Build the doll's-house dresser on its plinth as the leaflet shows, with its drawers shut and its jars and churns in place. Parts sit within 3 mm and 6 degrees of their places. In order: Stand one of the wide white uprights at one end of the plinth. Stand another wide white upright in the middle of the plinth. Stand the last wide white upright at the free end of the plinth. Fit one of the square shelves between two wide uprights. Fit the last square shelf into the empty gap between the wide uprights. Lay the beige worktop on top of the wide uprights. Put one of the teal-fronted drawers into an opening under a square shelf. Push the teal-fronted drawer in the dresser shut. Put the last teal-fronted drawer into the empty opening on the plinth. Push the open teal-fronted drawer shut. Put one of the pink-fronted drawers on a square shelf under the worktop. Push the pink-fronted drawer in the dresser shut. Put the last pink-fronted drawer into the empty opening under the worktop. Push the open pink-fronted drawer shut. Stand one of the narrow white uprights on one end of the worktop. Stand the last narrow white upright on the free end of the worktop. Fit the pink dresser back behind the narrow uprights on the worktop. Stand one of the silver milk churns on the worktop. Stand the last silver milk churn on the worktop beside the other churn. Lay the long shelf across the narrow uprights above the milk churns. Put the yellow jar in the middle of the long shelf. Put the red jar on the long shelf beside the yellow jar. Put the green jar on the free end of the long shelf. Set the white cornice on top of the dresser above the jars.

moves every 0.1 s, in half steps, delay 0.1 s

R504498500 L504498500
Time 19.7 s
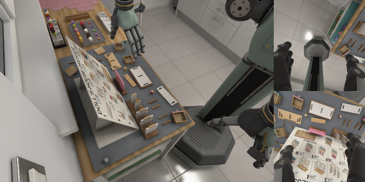C554 R495598378500600500575500434126t500425645i523574647m500574647r477574647e544512433 L580609285501600500425501566126t500576645i523426647m500426647r477426647e648520262

R504498502
R502498506
R503500512498504500500
R503502518496506500500
R504504524496506500500 L502498502
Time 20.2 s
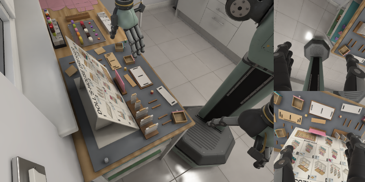C554 R495598379500600499574500433126t500425645i523574647m500574647r477574647e544513435 L580609285501600500425501566126t500576645i523426647m500426647r477426647e649520262

R504508528496508500500e506512526
R504512530494510499500e506516530
R507516532492510497500e507526536
R511522531492510497500
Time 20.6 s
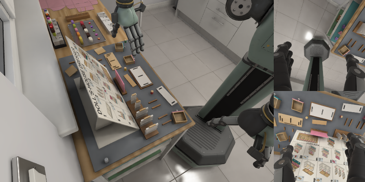C554 R495600384500600495570497429126t500425645i523574647m500574647r477574647e546516442 L580609285501600500425501566126t500576645i523426647m500426647r477426647e648520262

R514528527492510497500
R518532521490510495500
R521536514490508495500
R525540506489504493500e497556532
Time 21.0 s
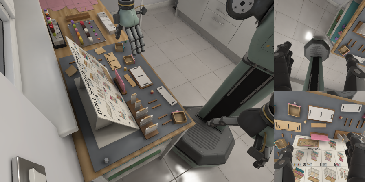C554 R497607390503599488564489424126t500425645i523574647m500574647r477574647e548525451 L580609285501600500425501566126t500576645i523426647m500426647r477426647e648520262

R528544496489504493500e492564527
R531546483489502493500e490564521
R532542473489498493500e487562513
R533540463489496493500e485562507
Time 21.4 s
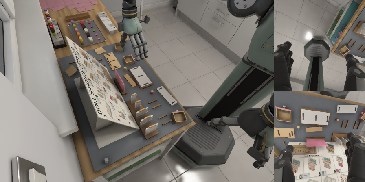C554 R503616389508598480561479424126t500425645i523574647m500574647r477574647e547537458 L580609285501600500425501566126t500576645i523426647m500426647r477426647e648520262

R535536457489494493500e482562500
R536532453490492495500e481560494
R536526449492490495500e477554486
R534522447494490497500e474550480
